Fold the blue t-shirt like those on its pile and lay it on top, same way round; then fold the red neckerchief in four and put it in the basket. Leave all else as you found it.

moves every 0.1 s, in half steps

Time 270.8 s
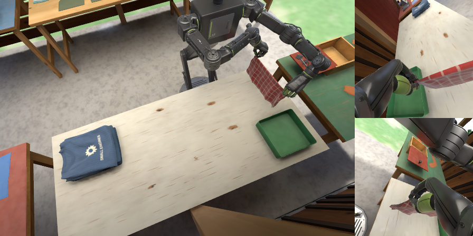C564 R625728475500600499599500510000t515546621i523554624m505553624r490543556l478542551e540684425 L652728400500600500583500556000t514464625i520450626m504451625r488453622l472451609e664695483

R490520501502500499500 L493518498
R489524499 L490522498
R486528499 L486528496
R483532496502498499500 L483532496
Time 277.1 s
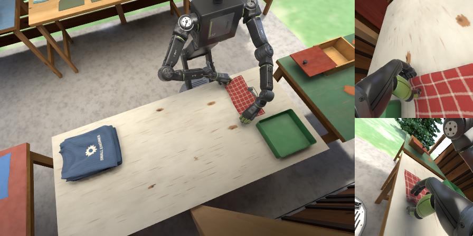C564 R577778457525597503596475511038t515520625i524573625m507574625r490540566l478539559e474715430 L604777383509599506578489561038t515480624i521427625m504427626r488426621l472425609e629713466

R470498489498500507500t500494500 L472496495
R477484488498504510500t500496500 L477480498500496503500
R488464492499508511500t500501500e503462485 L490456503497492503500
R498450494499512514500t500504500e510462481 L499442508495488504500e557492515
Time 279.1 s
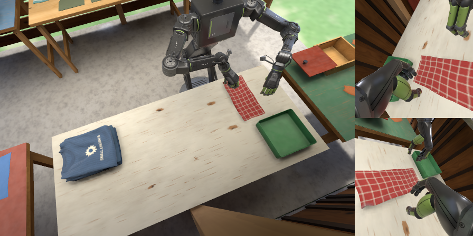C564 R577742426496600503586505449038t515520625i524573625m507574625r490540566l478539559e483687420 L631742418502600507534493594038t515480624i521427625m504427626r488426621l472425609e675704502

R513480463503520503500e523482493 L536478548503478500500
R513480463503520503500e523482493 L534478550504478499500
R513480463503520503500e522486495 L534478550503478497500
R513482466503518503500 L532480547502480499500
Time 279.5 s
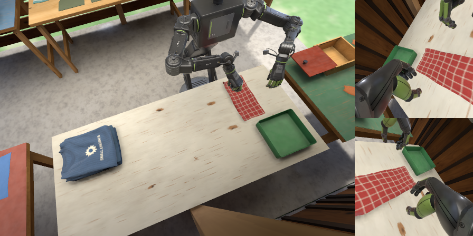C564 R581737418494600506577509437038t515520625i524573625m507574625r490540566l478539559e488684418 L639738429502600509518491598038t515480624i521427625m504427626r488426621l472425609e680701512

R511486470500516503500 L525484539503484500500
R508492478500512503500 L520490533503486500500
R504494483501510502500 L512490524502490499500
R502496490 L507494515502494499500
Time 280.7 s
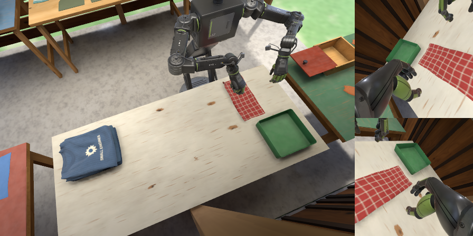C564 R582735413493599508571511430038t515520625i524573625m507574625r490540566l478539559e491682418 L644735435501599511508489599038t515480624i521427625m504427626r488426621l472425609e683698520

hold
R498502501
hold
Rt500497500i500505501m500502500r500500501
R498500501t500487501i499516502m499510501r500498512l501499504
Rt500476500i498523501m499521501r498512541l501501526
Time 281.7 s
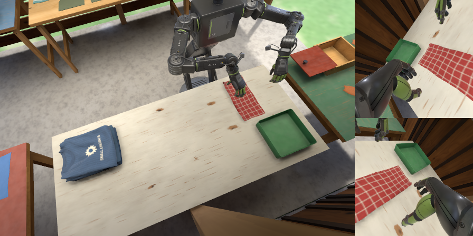C564 R582735413493599508571511430096t515489623i521605624m504604626r487596623l472589609e491682418 L644735435501599511508489599038t515480624i521427625m504427626r488426621l472425609e683698520

Rr500511498l500515493
Rt500510501i500495501m500495499r500496499l500493503
R501506504t500517501i500488501m500488500r500489500l500489504 L494504502498500501500
R504510505499500498500i500486501m500488500r500488500l500489504 L488510502
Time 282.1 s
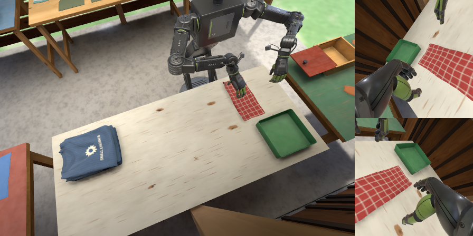C564 R582735413493599507571510430088t515497624i521599626m504601625r487599622l472592608e491682418 L643735435501599510508490599038t515480624i521427625m504427626r488426621l472425609e683698520

R506518508t500513500i500489500m500487500r500488500l500489501 L483516501497502500500
R509524511497500497500t500514500i500489500m500488500r500488500l500488500 L474520501497502500500
R512528511t500515500i500489500m500488500r500488500l500490500 L472524500496500501500
R512530511497498497500i500489500m500488500r500488500l500496500 L470526499496500501500
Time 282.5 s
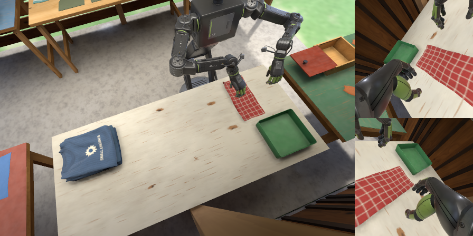C564 R585740414494600506571508430055t515515624i521584626m504585625r487584622l472578609e493685417 L639739435500600508509492599038t515480624i521427625m504427626r488426621l472425609e682701519

R512532511496498495500t500503500i500489500m500488500r500489500l500498500 L472530500496502501500
R512532511t500502500i500495500m500495500r500495500 L472530500494502500500
R511532509496500498500t500498500r500496500 L474530501
R509532508495500497500t501509499i500495499m500498500 L474530501496502501500
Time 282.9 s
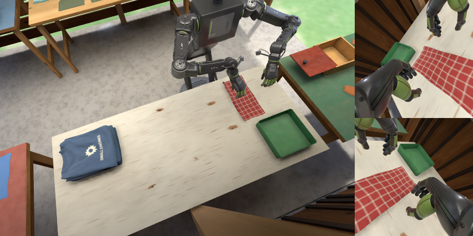C564 R588747416496600503572505431042t515519624i521575626m504576625r487575622l472576609e496690417 L633746434500600505510495599038t515480624i521427625m504427626r488426621l472425609e681704518

R511534509t500502500i500498500r500499500 L477532501496502501500
R509534511497498497500t501510498i500493499m500496499e508516501 L479534502496502501500
R506534508497498497500t500497500i500501500m500499500 L480534501494502500500
R508532506496498495500t500497501 L483532501
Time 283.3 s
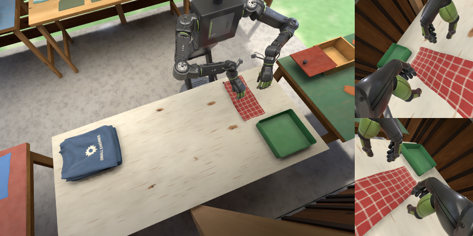C564 R590754418499600501573502431031t516526623i521570625m504572625r487574622l472576609e498694418 L629753434500600502511498599038t515480624i521427625m504427626r488426621l472425609e679709518

R507532505 L484532500497502500500
R505534506 L487536500
R505536506 L490536501497500500500
R507534505 L490536501
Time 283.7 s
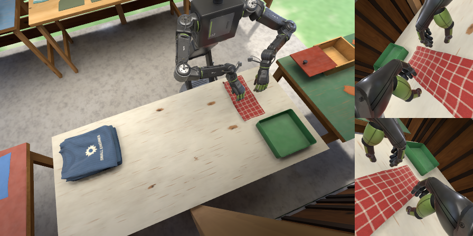C564 R592762418500600500573500432037t515521625i521573625m504573625r487574622l472576609e499699418 L626760434500600500512500599038t515480624i521427625m504427626r488426621l472425609e678713517

R504534505 L490536501e493510495
R504534505 L490538501
R504532505 L492534499500500500500
R503528503 L493532501
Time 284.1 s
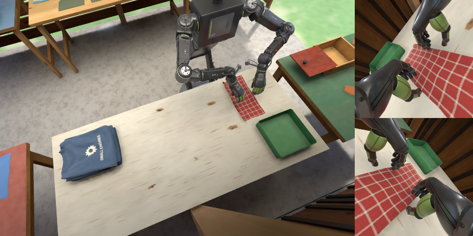C564 R593769419500600500573500432037t515521625i521573625m504573625r487574622l472576609e501704420 L624768433500600500512500599038t515480624i521427625m504427626r488426621l472425609e676716517

R501522502 L497524503
R501516502e506502500 L497516503
hold
R498502501 L498504501
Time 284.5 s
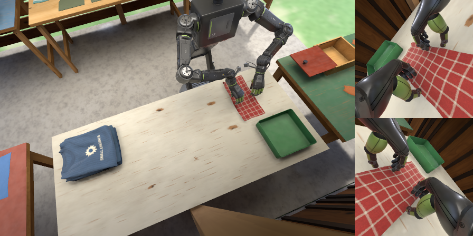C564 R594772419500600500573500432037t515521625i521573625m504573625r487574622l472576609e502705420 L624772433500600500512500599038t515480624i521427625m504427626r488426621l472425609e675718517

hold
hold
R498502501
R500510503 L498510501
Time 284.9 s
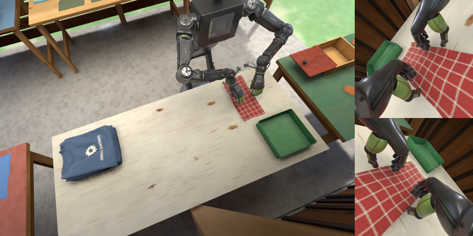C564 R594772419500600500573500432037t515521625i521573625m504573625r487574622l472576609e502705420 L624772433500600500512500599038t515480624i521427625m504427626r488426621l472425609e675718517

R501520502 L498520501
R501526502 L500526503
R500528503 L501524502
R500526503 L498524501
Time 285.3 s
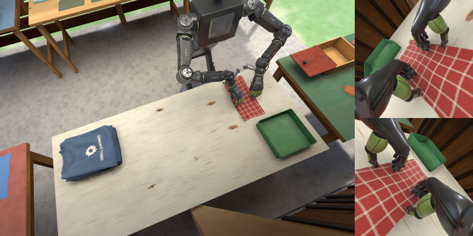C564 R594778419500600500573500432037t515521625i521573625m504573625r487574622l472576609e503708421 L624777433500600500512500599038t515480624i521427625m504427626r488426621l472425609e674720517

R501524502 L498524501
R500518503 L498518501
R498512501 L500514503t500499500
Rt501500500 L500512503502500499500m501499500
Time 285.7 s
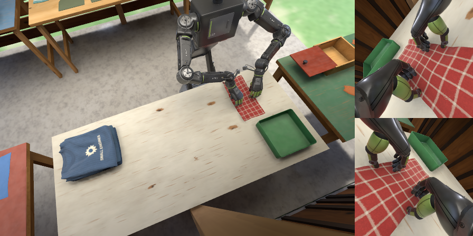C564 R594780420500600500573500432038t514520625i521573625m504573625r487574622l472576609e503710421 L624779433500600499512501599038t515480624i521427625m504427625r488426621l472425609e674721517

L500510503
R498508501
Rm500501500 L500508503t500499501
Li499500501
hold
R498506501t502501500 Lt501499500
hold
L501508502
hold
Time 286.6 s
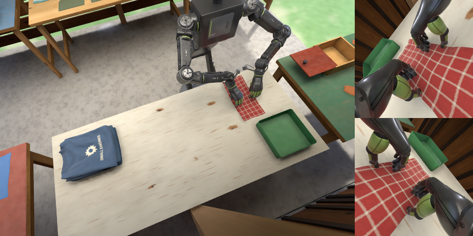C564 R594780420500600500573500432038t515520624i521573625m504573625r487574622l472576609e503710421 L624779433500600500512500599038t515480625i520427625m505427625r488426621l472425609e674721517

Rm500501501 Li500499499
hold
Rt501505500i500496501m500496501r500495500l500495500 Lt501493499i501506499m499504500r500505500l500506500
Ri500496500m500495500 Li501504500
Rt500505500i500495500m500495500r500494500 Lt500494500m500504500r500505500l500506500
R497508503t500504500i500493500m500494500r500494500l500495500 Lt500496500i500504500m500504500r500505500l500505500
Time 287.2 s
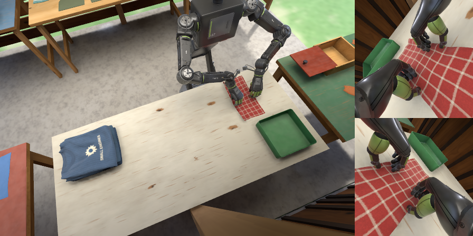C564 R595780420500600500573500432030t515524624i521569625m504568625r487568622l472571609e503710421 L624779433500600500512500599030t515475624i521431625m504430625r488432621l472431609e674721517

Rt500504500m500495500r500494500l500495500 Lt500497500m500504500r500505500l500505500
Rt500505500i500494500m500495500r500494500l500495500 Lt500496500i500504500m500504500r500505500l500505500
R497508500t500505500i500493500m500495500r500494500l500494500 Lt500495500i500504500m500504500r500505500l500505500
Rt500505500i500493500m500495500r500494500l500494500 Li500504500m500504500r500505500l500505500
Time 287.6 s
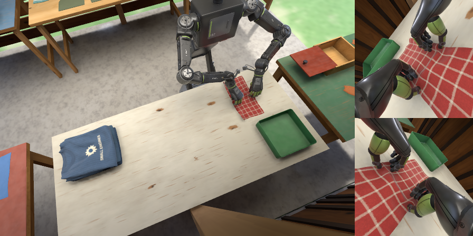C564 R595780420500600500573500432019t515528625i521562626m504562626r487560622l472564609e503710421 L624779433500600500512500599022t515473625i521436625m504435625r488438622l472437609e674721517

Rt500506500i500493500m500495500r500494500l500494500 Lt500494500i500504500m500505500r500505500l500505500
Rt500506500i500492499m500494500r500494500l501494500 Lt500494500i500504500m500505500r500505500l501505500
Rt500506500i500491499m500494500r500494500l501494500 Lt500494500i500504500m500505500r500505500l501505500
Rt500506500i500491499m500494500r500494500l500494500 Lt500494500i500504500m500505500r500505500l500505500
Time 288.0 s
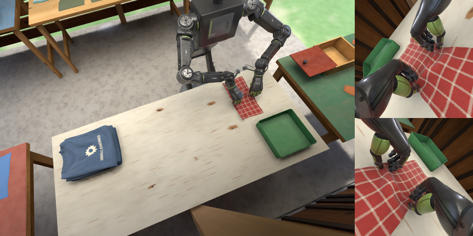C564 R595779420501600500573499432007t515533625i521555626m504555626r487553622l473556609e503710421 L624779433500600500512500599013t514468625i521441625m504441625r488444622l473443609e674721517

Rt500507500i500493499m500494500r500494500l500494500 Lt501493499i500505500m500505500r500505500l500504500
Rt500507499i500493498m500494499r500495499l500494500 Lt501493499i500505500m500505500r500505500l500504500
Rt500508499m500494499 Lt501493499i500505500m500505500r500505500l500505500
R497508500t500507498m500498499 L500506503t500494500i500506500m500505500r500505500l500505500
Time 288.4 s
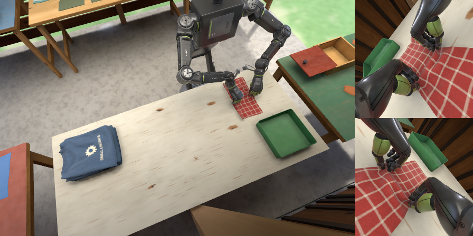C564 R595779420500600500573500432000t515536626i522551626m504551626r487548621l472550610e503710421 L624779433500600500512500599003t515463625i522445626m504446626r488450622l472449609e674721517

Rt501512496i499493497m500497498r500499500 Lt500494500i500506500m500506500
Rt501518494i498490496m500495497l500499500 L500508503t500494500i499507499m500506500
Rt502519494i498489496 Lt500492499i499507497m500505499
Lt500493498i499506498m500502499
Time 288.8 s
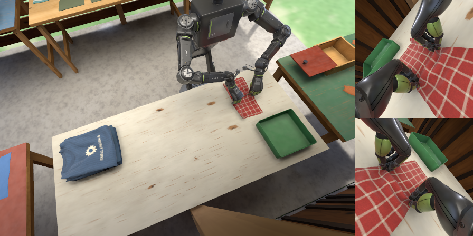C564 R595779420500600500573500432000t515537625i521551626m503551625r487547621l472549610e503710421 L623778433500600500512500599000t515461626i521448626m504451626r488453622l472451609e674721517

Rm501495498 Lt501488496i499508497m500503498
Lt501483493i499511496m501504497
Lt502481493i499512496
hold
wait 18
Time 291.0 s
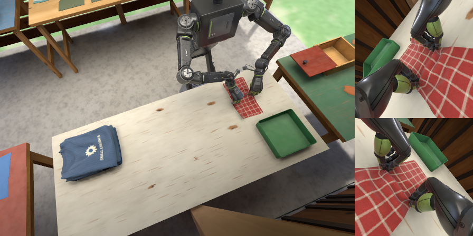C564 R595779420500600500573500432000t515537625i521550626m504551626r487547621l472549610e503710421 L624778433500600500512500599000t515461625i522449626m504451625r488453622l472451609e674721517

R494498500 L501498504
R494488500498500501500 L503488503
R496476498 L503478500
R497468500 L503468500
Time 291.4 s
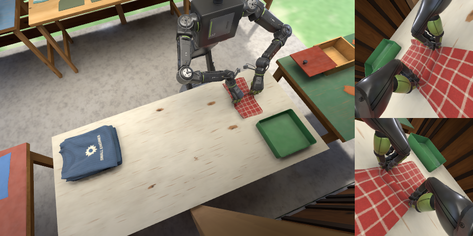C564 R594776419500600500573500432000t515538625i521550626m504550625r487547621l472549610e503709421 L624775433500600500512500599000t515460625i522449626m504451625r488453622l472451609e674719517

R498464501 L502464499
R498464501 L502464499
R498464501499500498500 L503466497498500501500
R499466498 L502466496497500500500
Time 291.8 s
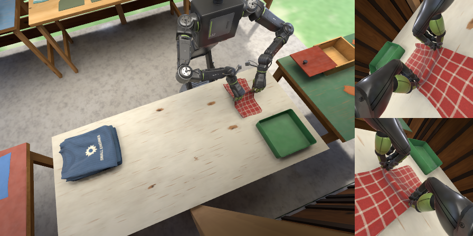C564 R594768419500600499573499432000t515538625i521551626m504550625r487547621l472549610e502705420 L625767432500600499512501599000t515460625i522449626m504451625r488453622l472451609e676716517

R500466497497500497500e498476494 L502466493497500500500
R499466496 L502468493497500500500
R499472498499500498500 L502474493497500500500
R499480498499500498500 L502480496
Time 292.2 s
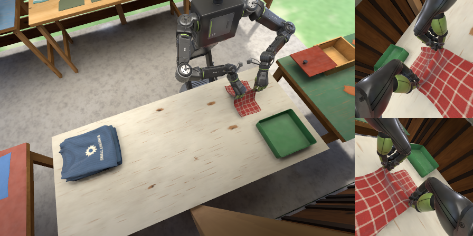C564 R594761418502600498573497432000t515538625i521551626m504550625r487547621l472549610e501701419 L625761430500600497512503599000t515460625i522449626m504451625r488453622l472451609e677714516

R499488498
L500496500
hold
hold
hold
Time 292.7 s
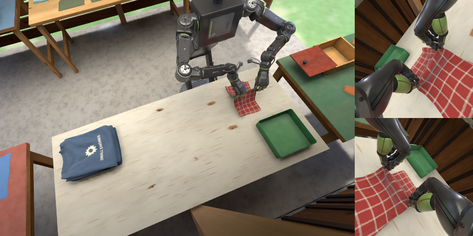C564 R594760418502600497573497432000t515538625i521551626m504550625r487547621l472549610e501700419 L625760430500600497512503599000t515460625i522449626m504451625r488453622l472451609e677713515

R500492503 L498492501
R500482503 L498482501497500500500
R500476503 L498476501
R500474503 L498474501
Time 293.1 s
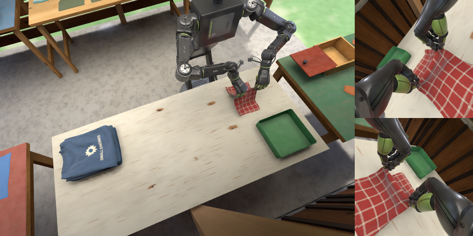C564 R595756418502600497573497432000t515538625i521550626m504550625r487547621l472549610e501698418 L625756430500600496512504599000t515460625i522449626m504451625r488453622l472451609e677712515

R501472502 L497474500
R501472502 L497474500
R500476503 L497476500
R500480503 L498480501
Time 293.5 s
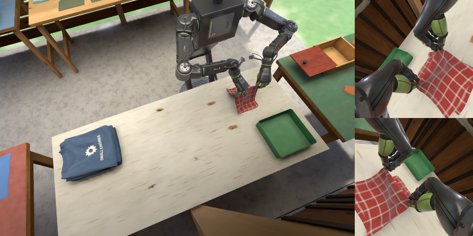C564 R595750418502600497573497432000t515538625i521550626m504550625r487547621l472549610e501695418 L625750429500600496512504599000t515460625i522449626m504451625r488453622l472451609e678710514

R498488501 L498488501
hold
L498500501
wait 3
R500494503 L501494502498500501500
